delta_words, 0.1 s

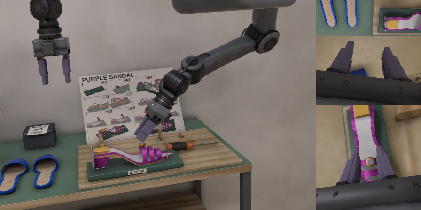R -83 382 1078, -62 77 -15, -22 2 98, 32. L -316 169 1023, 0 100 1, 100 0 4, 56. Base. Camera 504, -2 25 97, 100 7 0

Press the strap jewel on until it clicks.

R right 0 tipaway 0 L right 0 tipaway 0 B500500500
